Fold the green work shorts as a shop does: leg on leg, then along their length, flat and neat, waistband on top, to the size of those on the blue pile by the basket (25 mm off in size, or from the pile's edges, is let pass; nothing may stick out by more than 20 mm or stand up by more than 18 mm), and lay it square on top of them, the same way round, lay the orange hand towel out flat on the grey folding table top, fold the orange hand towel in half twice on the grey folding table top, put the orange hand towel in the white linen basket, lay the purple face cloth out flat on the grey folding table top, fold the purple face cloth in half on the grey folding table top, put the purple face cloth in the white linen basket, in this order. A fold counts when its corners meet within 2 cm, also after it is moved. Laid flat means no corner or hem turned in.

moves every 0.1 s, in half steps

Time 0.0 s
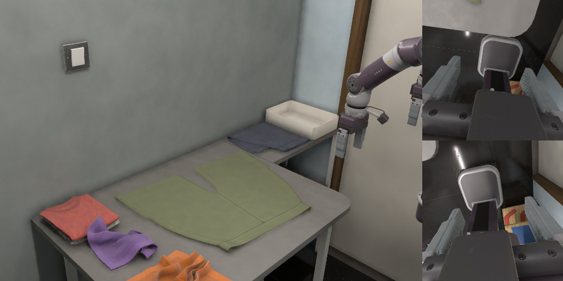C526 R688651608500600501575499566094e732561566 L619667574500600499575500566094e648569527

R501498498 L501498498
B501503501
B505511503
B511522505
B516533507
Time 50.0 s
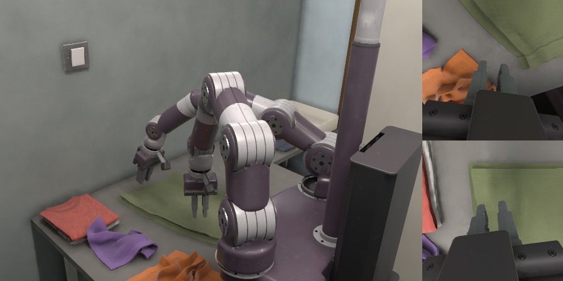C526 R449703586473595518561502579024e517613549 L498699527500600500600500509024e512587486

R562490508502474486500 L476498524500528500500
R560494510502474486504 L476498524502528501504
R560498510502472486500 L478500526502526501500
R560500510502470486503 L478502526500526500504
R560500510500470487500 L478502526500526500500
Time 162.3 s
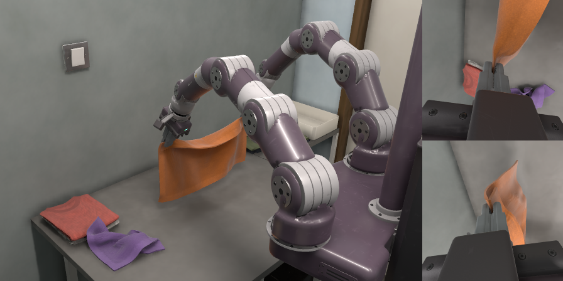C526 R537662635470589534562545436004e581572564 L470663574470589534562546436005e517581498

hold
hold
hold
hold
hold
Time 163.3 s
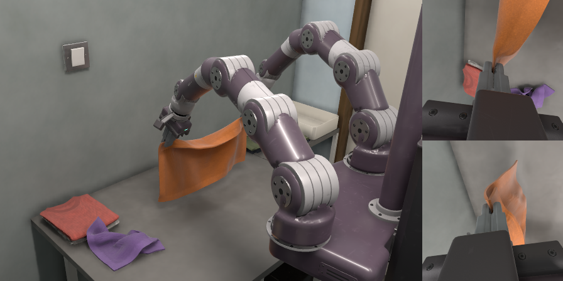C526 R537662635470589534562545436004e581572564 L470663574470589534562546436005e517581498

R501498498 L498498496
R504498501 L495498493
R506498502 L494498492
R506498502 L497498492
R507498501 L497498492
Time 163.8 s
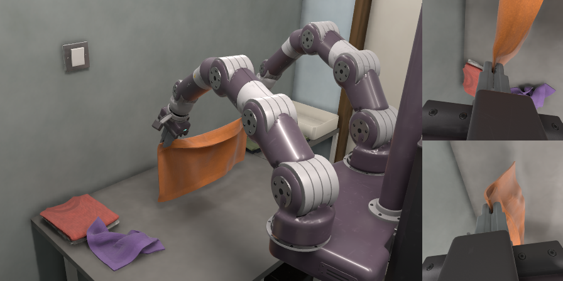C526 R538663636470589534562545436004e582572564 L469663573470589534562546436005e517581498

R507496501 L494498492
R506496502 L494498492
R506498502 L495498490
R506498502 L495498490
R506498502 L494498492
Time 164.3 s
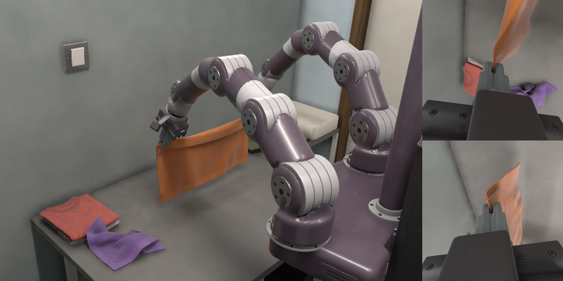C526 R540663637470589534562545436004e583573565 L468664571470589534562546436005e516581497

R506496502 L494498492
R500496497 L503498497
L504498498
hold
hold
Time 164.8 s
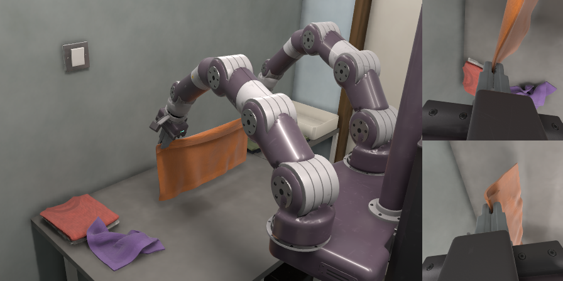C526 R540663637470589534562545436004e583573565 L468664571470589534562546436005e516581497

hold
hold
hold
hold
hold
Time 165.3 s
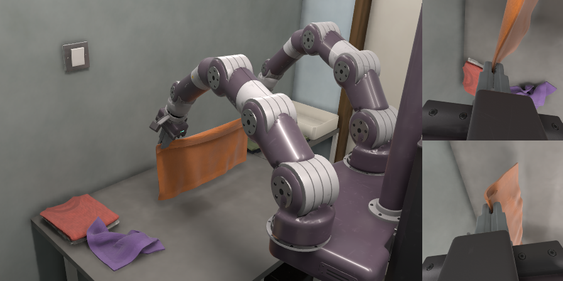C526 R540663637470589534562545436004e583573565 L468664571470589534562546436005e516581497

hold
hold
hold
hold
hold
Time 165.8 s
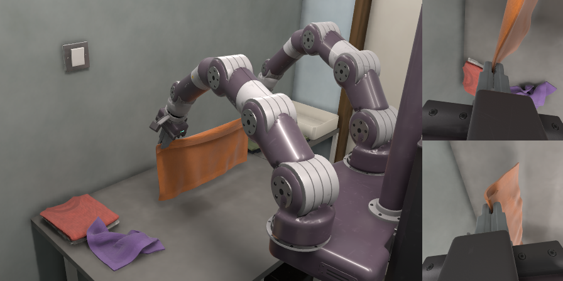C526 R540663637470589534562545436004e583573565 L468664571470589534562546436005e516581497

hold
hold
R504504493 L502504494
R508510488 L506510490
R512518484 L512520484
R514524481500502500500 L515526479499502502500
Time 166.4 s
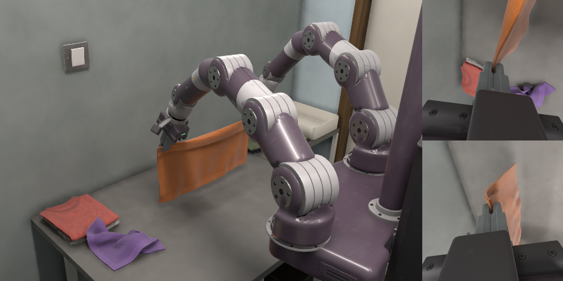C526 R541665636470589534562545436004e583573565 L469666570470589534562546436005e516580497

R518528476500504500500 L520530477
R521532473 L521532476
R522534471 L522534474
R524532473 L524534473
R525530471 L522532471500502500500
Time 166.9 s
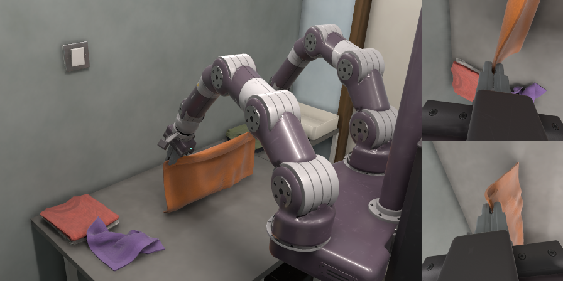C526 R546675630470589534561545435004e585575564 L475676564470589534561546435005e518580496

R525530471500502500500 L523532470
R525530471 L523530470
R525528468 L525530471
R525528468 L526528470
R525528468 L526528467
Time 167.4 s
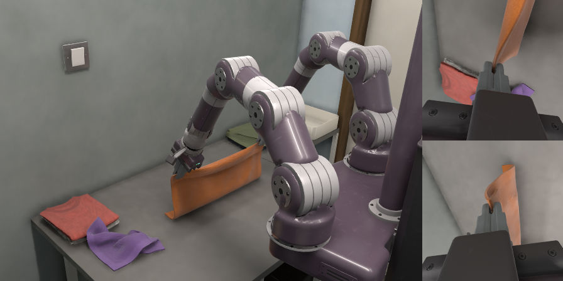C526 R553683623470589534561545435004e588579561 L481684557470589534560546435005e520581495

R526526467 L526528467
R527526468 L526528467
R527526468 L525528468
R526528467 L525528468
R525528468 L526528467
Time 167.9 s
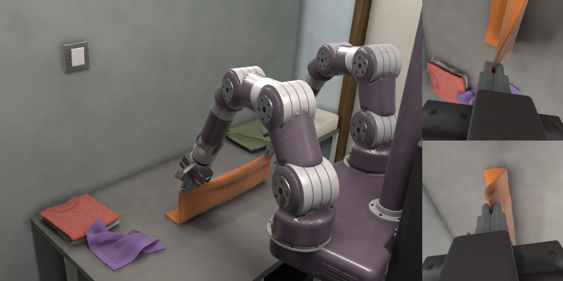C526 R560691615470589534561546435004e593586554 L488692549470589534560546435005e524586490

R525528468 L526528467
R525526468 L525528468
R525526468 L525528468
R525528468e512518486 L525528468498500499500
R525528468498500499500e509514492 L525530468e507508492
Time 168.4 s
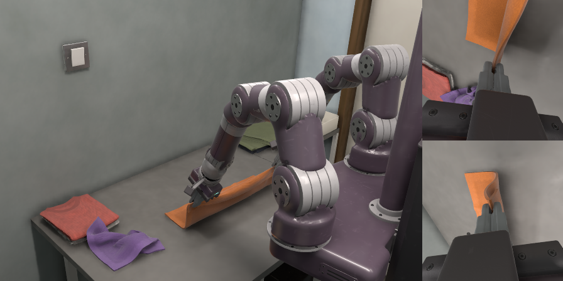C526 R566699607470589534560546435004e597592548 L495700541470589534561545435005e529593484

R526528470 L525530468
R527528468498502499500 L525528471498500499500
R526528467498502499500 L525528468
R524526466498500499500 L525528468
R526526467498500499500e502504504 L525528468498500499500e518530470
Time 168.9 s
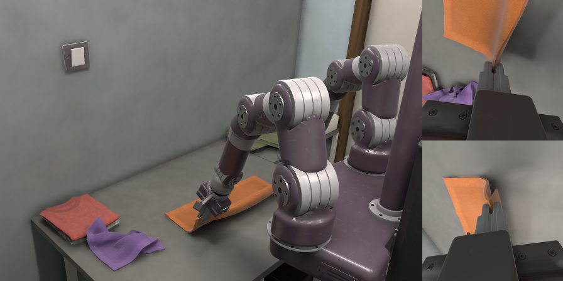C526 R573707600471590533561544434004e599595548 L501708534471590533561544434005e532598479

R525526468498500499500e505508510 L525528468e512522484
R522526471498500499500e505510510 L524526473498500499500e507510498
R518522476498500499500e505508507 L521524476e505506504
R517518477e506510505 L517520477498500499500
R512510484 L512512484
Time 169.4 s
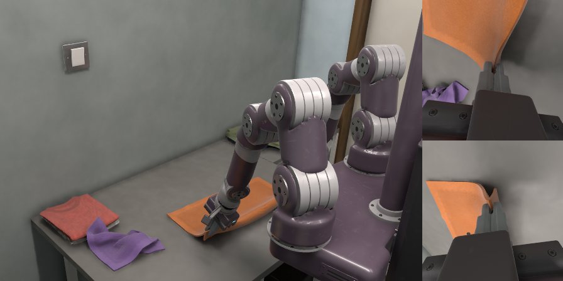C526 R579714593472591532561542434004e601597550 L507715527472591531562542434005e535602478

R506504490
hold
hold
hold
hold
